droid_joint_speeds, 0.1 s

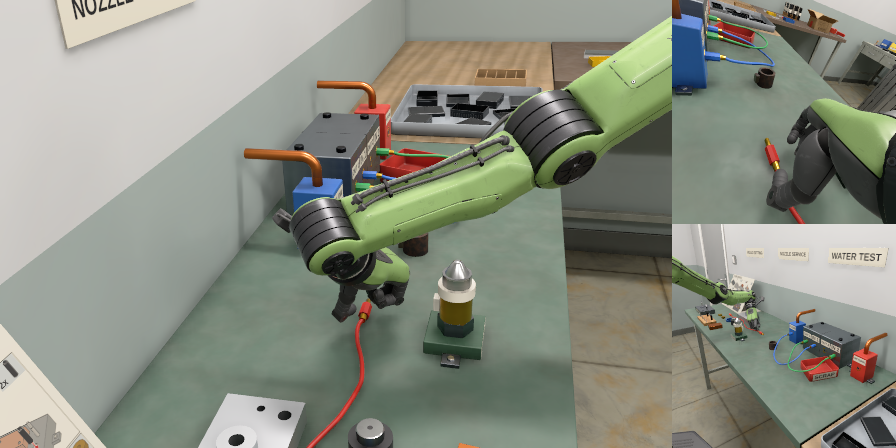R joints 40 36 33 -112 162, 379 -567 887, -8 -27 -96, -99 17 4, 25, tips 17 19 106, 16 74 108, 6 43 74, -10 40 66. Torso joints 791. Base. Camera 974 -51 1417, -65 -61 -45, -67 74 -5

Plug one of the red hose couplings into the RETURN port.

[-0.03, 0.00, 0.03, -0.01, 0.00, 0.74, 0.000, 0.000, 0.000, 0.000, 0.000, 0.000, 0.000, 0.000, 0.000, 0.000, 0.000, 0.000, 0.000, 0.000, 0.000, 0.00]
